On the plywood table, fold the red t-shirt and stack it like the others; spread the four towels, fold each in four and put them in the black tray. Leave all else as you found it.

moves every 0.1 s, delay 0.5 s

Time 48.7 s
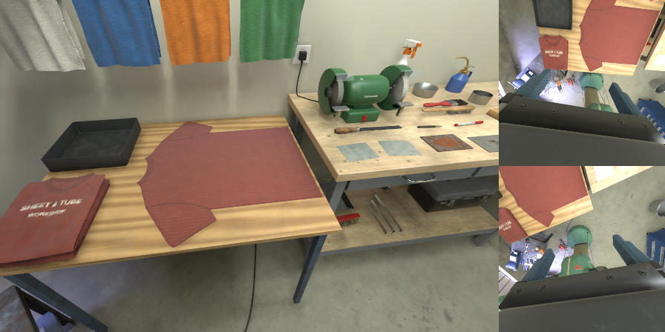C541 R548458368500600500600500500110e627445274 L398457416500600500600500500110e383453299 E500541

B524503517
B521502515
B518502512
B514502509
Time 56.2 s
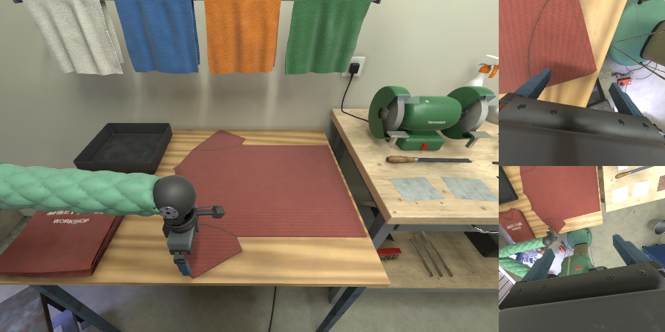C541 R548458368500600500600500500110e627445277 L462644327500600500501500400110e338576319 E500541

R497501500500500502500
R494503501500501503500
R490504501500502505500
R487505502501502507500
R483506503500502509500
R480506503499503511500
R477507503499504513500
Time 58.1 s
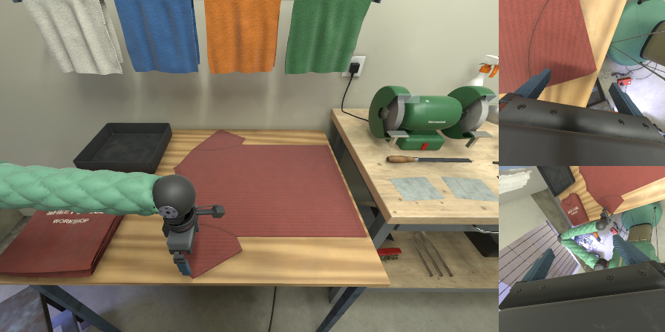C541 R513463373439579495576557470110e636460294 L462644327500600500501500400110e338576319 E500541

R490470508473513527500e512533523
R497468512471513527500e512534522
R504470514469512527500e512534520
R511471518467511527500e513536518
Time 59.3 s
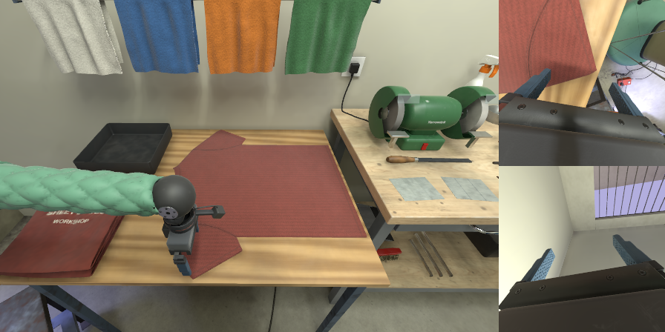C541 R508433391407472522482484403110e654497312 L462644327500600500501500400110e338576319 E500541

R534540529464508521500e509529502
R527552524466509516500e508528502
R518567520467510511500e506526503
R511582515468511505500e505522502
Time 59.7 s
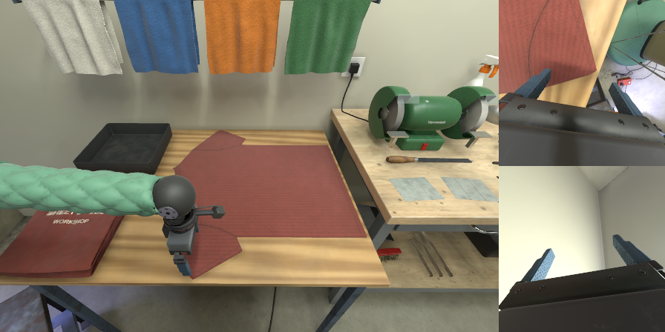C541 R525436406425460553491428432110e661513314 L462644327500600500501500400110e338575319 E500541

R506594509469511500500e503521503
R504599502470511495500e502520504
R504605495471510492500e502516502
R507611489471510489500e501517503
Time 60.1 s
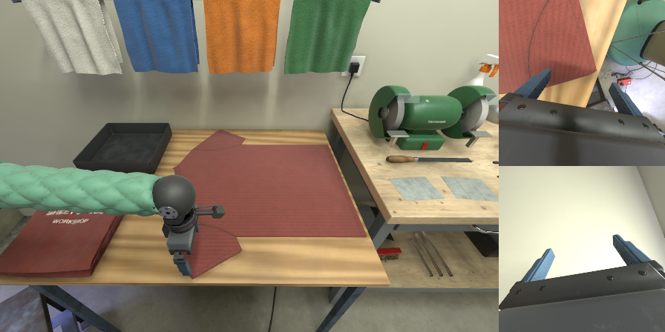C541 R537459418442478579507403478110e665524313 L462644327500600500501500400110e338575319 E500541

R513614484471510488500
R518613479471511488500
R523613474471511487500
R526606470472511487500
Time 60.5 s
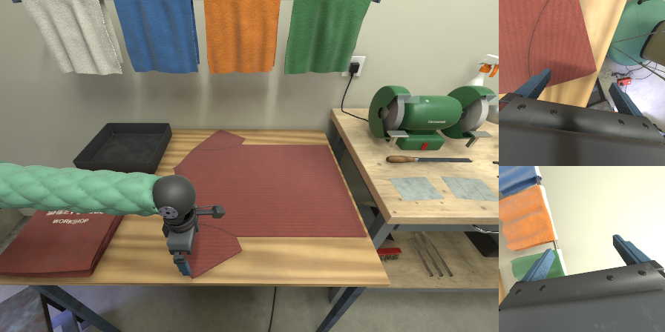C541 R540496420455513588504401517110e668532312 L462644327500600500501500400110e338575319 E500541

R529602465473511487500
R530593460475510486500
R530582458477509487500
R530575456477509487500
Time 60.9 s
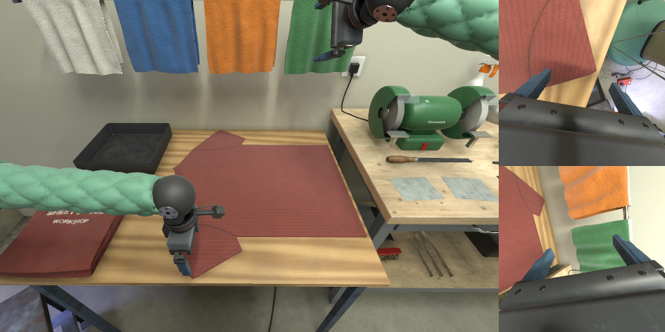C541 R548552411477560577494420560110e670541311 L462644327500600500501500400110e338575319 E500541

R528564456479508487500
R525555457482507488500
R523546459484506489500
R520537463486504490500
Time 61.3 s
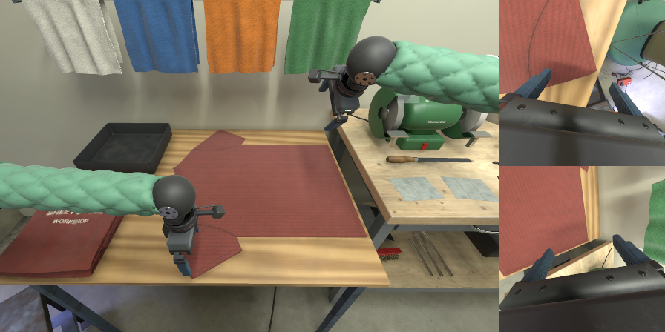C541 R559589397498584554492446584110e672550309 L462644327500600500501500400110e338575319 E500541

R518531465487504491500
R516524469489503492500
R513519474491502493500
R510515478492502494500
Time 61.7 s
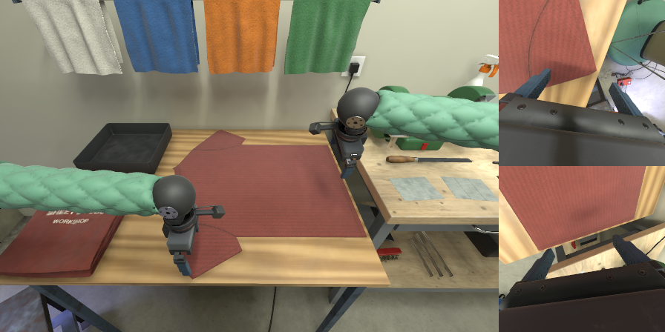C541 R572618377521595524495476597110e673557308 L462644327500600500501500400110e338575319 E500541

R508510483494502496500
R505506488496501497500
R503503492
hold
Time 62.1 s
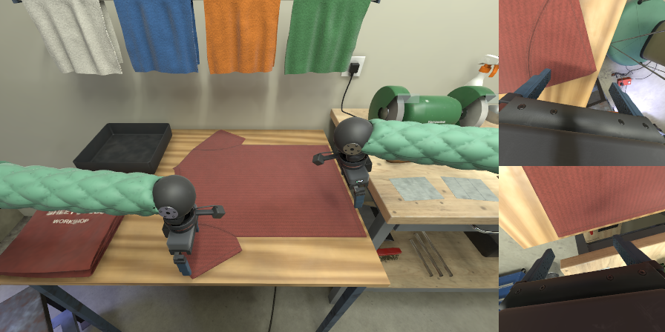C541 R579630364533594507498493600110e674562306 L462644327500600500501500400110e338575319 E500541

hold
hold
hold
R499498499
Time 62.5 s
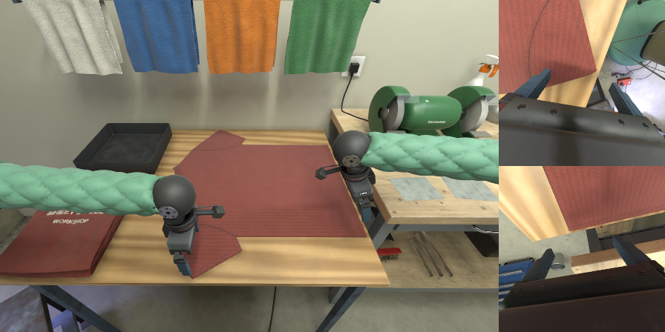C541 R582634358537593500499500600110e674563306 L462644327500600500501500400110e338575319 E500541

R498497499
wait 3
R507513498500500500482 L499507499500500499482
R514527498500500500464 L499515499500500499464
R516532499 L499518499500500500500
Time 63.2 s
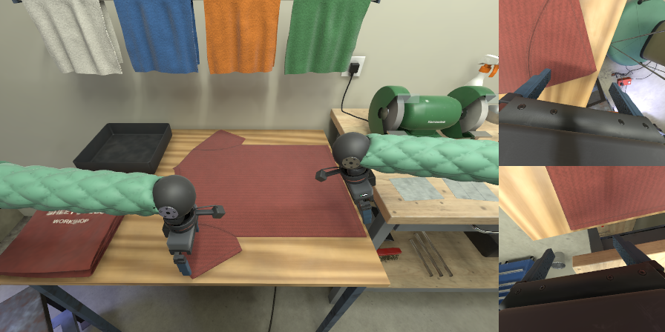C541 R582634358537593500499500600110e674563306 L462644327500600500501500400110e338575319 E500541

R513529499500500500460 L500517500500500500469
R510524499500500500480 L500515500
R508522499 L499514500e502505501
R505518499 L499513499
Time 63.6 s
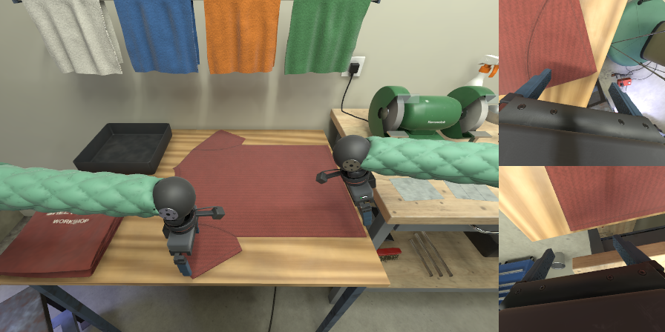C541 R586642358537593500499500600087e676565304 L462648327500600500501500400076e338577318 E500541

R503516499 L499512499
R503514499 L500511499
R503512499 L500510499
R502511499 L499509499
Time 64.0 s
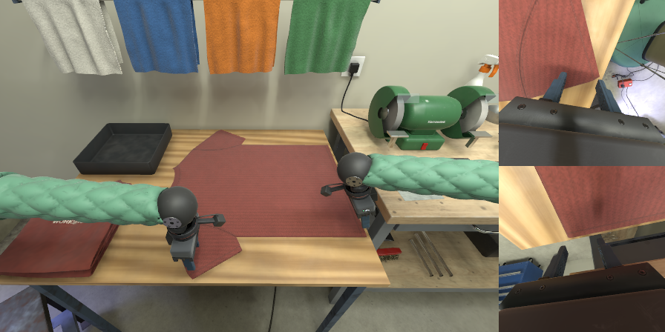C541 R590652358537593500499500600056e677569301 L462654328500600500501499400055e338580318 E500541

R500508499 L499508499
R500503499 L500504499
L500501499
hold
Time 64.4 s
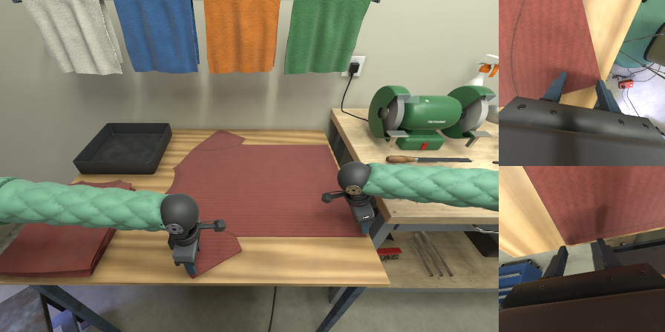C541 R591659358537593500499500600056e677572300 L462660328500600500501500400055e338583318 E500541

hold
hold
hold
L499499499
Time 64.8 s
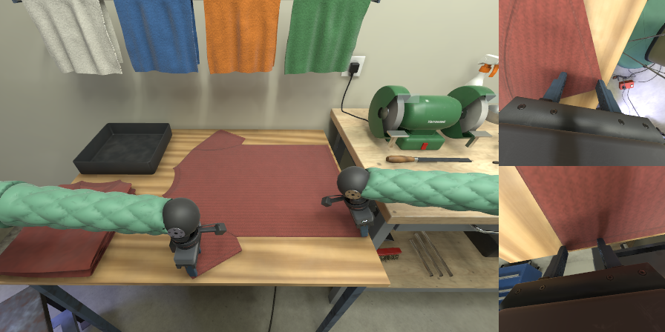C541 R592661358537593500499500600056e677573300 L462662328500600500501500400055e339584317 E500541

L498499499
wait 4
R500500500 L500500499
R500501499 L500501499
R500501499 L500502499
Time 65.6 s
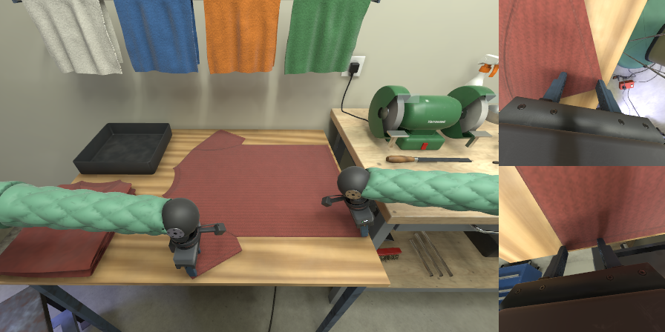C541 R592661358537593500499500600056e677573300 L462662328500600500501500400055e338584317 E500541

R500501499 L499502499
R500501499 L499502499
R501501499
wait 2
R500501499
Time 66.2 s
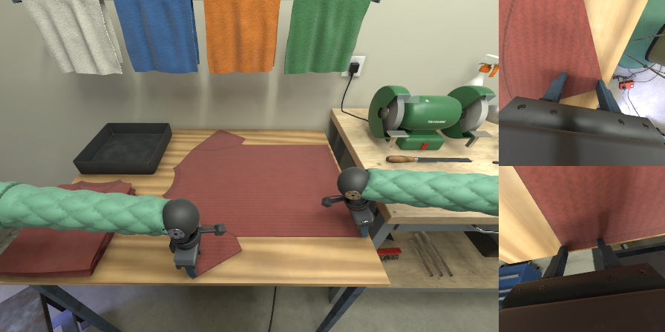C541 R592662358537593500499500600056e677573300 L462663328500600500501500400055e338585317 E500541

hold
hold
hold
hold
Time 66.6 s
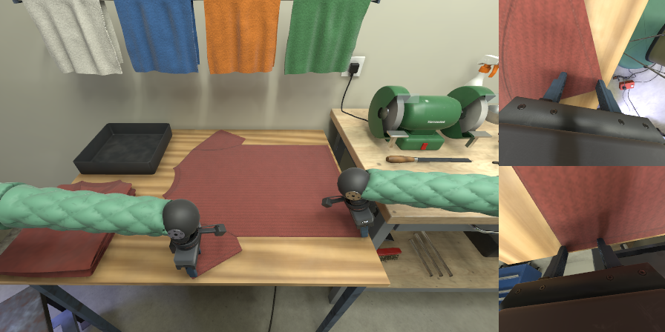C541 R592662358537593501499500600056e677573300 L462663328500600500501500400055e339585317 E500541

R500501500499501500490 L499501501500500500490
R500501503499501500490 L499501503500500500490
R500501505500500500490 L500501505500500500490
R500501505 L500501506500500500494
R500501504500500500490 L499501506500500500496
R500501504499500500490 L499502505
R500501504499500500494 L499501504501500500490
R500501504 L500501504
R500501504500500500490 L500501504500500500490
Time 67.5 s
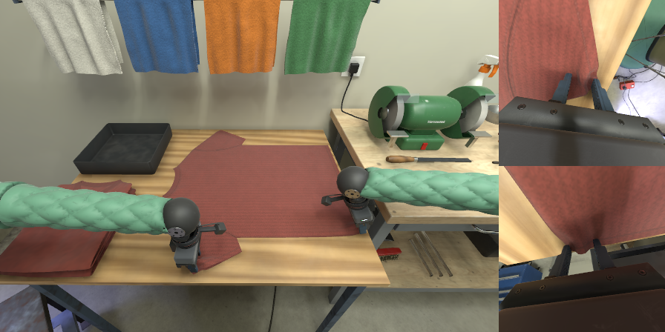C541 R592662360537593500500500600042e676574301 L462663330501600500500500400037e339585318 E500541

R500501503 L499502504500500500490
R500501502500500500494 L499501503500500500493
R500501502 L499501502
R499501502500500500495 L499502502500500500491
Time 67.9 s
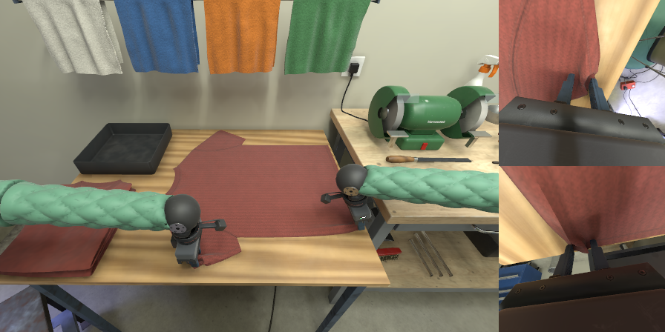C541 R592662363537593500500500600026e676574302 L462663332501600500500500400028e339584318 E500541

L499502501500500500495
R500501500 L499501501
R500501500 L499502500500499501495
hold
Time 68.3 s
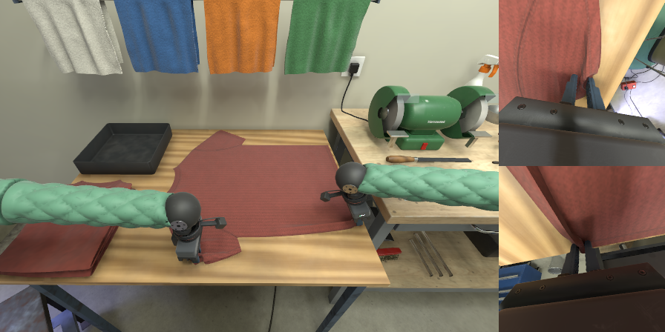C541 R592662364537593500500500600012e675574302 L462663334501600500500500400018e339584318 E500541

L500501500500500500500
hold
L499502499
hold
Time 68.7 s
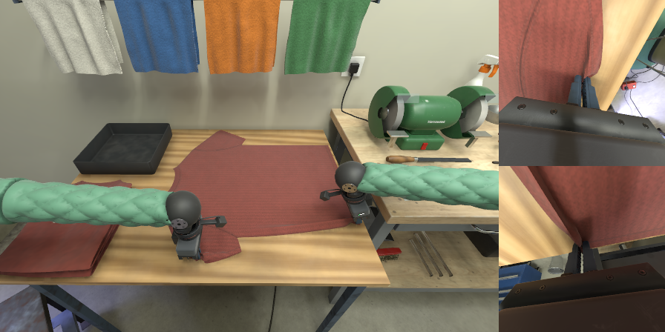C541 R592662365537593500500500600006e675574303 L462663334501600500500500400003e339584318 E500541

hold
hold
hold
hold
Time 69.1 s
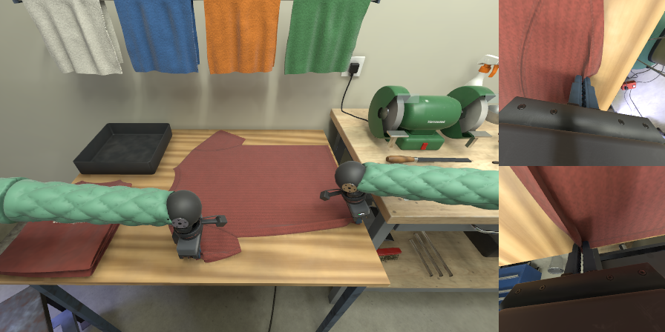C541 R592662365537593500500500600006e675574303 L462663335500600500500500400003e339584319 E500541

L499501499
hold
L499502499
hold
hold
hold
hold
hold
hold
hold
R500502500 L499501499
hold
R500501499 L499502499
hold
hold
hold
hold
hold
hold
hold
hold
hold
L499501499
hold
L499502499
hold
hold
hold
hold
hold
hold
hold
hold
L499501499
hold
L499502499
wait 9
R500498500499500499500 L499490500499500500500
R500494500497499499500 L499478502497500500500
R500491501496499500500 L500473504496500500500
R500490501496500500495 L500473505497500501500
R499489501497500500500 L499474506497500501500
R499490501497500499500 L499474507496500500500
R500491502496500499500 L499476509496500500500
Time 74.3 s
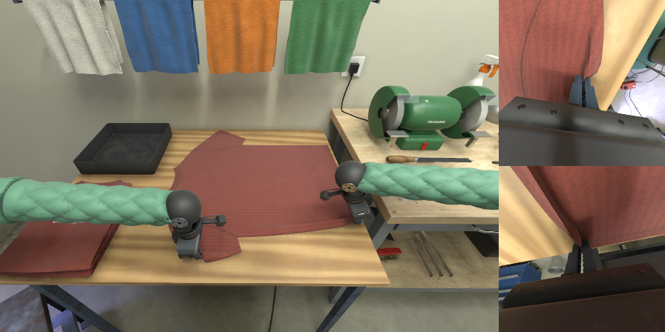C541 R592661365538593498499503600006e675573303 L462659335501600498501498400003e339582318 E500541

R499491503496500500500 L500476512496500500500e504485508
R499491504497500500500 L500477514496500500500
R500491505497500500500 L499478517496500500500
R500492505496500500500 L499479518496500500500
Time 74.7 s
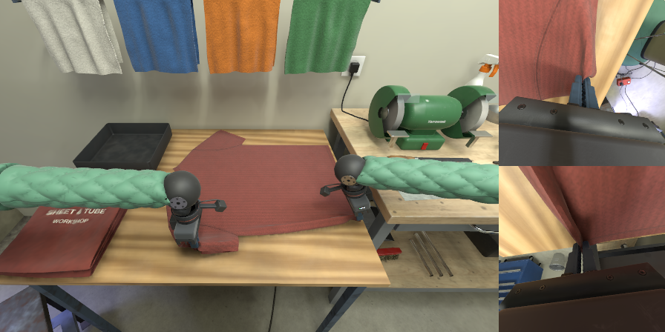C541 R592658365537593494499507600004e674572304 L461649337500600493501493400003e339577320 E500541

R499492505496500500500 L499481519497500500500
R499492506496500500500 L499482520497500500500
R499493506496500500500 L499484521496500500500
R500494506497500499500 L499485523496500500500
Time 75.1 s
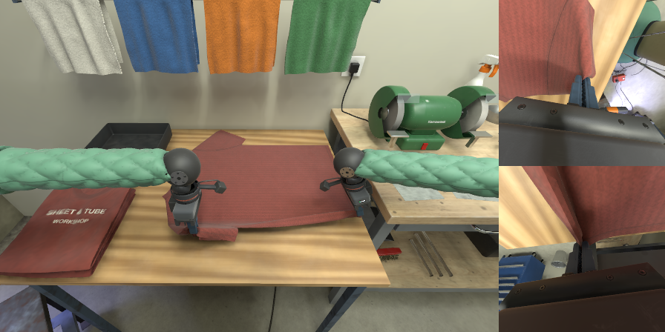C541 R592654368538592488499513599004e673571306 L462638344500599486501486401003e340571322 E500541

R500494507497500499500 L499485525497500500500
R499495507496500500500 L500488525497500500500
R499496508496500500500 L499491526496500500500e511495512
R500497508496500500500 L499495526496500500500
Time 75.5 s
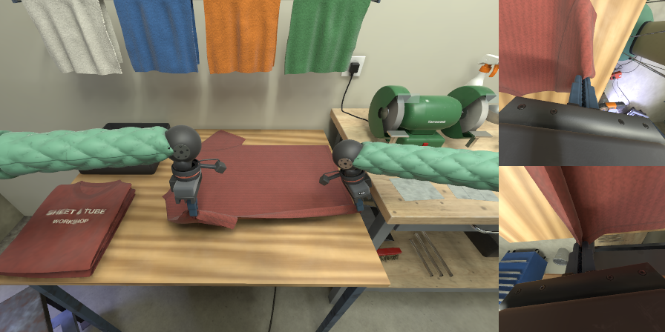C541 R592652370538591483499519598004e671570309 L462631352500598482501482402003e342567325 E500541

R500497507496500500500 L499496526497500500500
R499498507497500500500 L499497526497500500500
R499498508497500500500 L499497527497500500500
R499498508496500500500e489499514 L499498528496500500500
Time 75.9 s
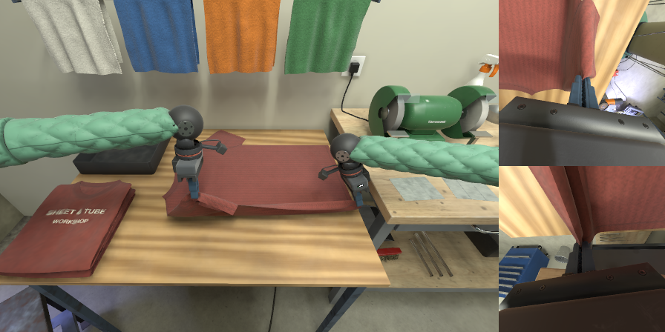C541 R592650374538590477499525597004e669570312 L461626365500597475501475403003e345565329 E500541

R499498507496500500500 L499499527497500500500
R500498505 L500499516498500500500
hold
hold
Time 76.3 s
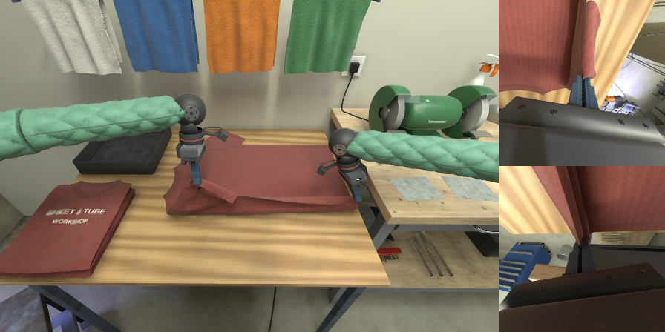C541 R592650377538589473499529596004e667570315 L461625375500596471501471404003e350565333 E500541

R499498498 L499498498
hold
hold
hold
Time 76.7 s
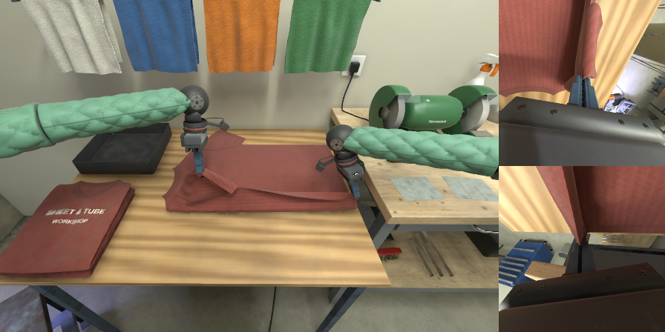C542 R592650380538587469499533594004e665569316 L461625384500594467501467406003e354565335 E500541

R499499499 L499499500
L499499499
hold
hold
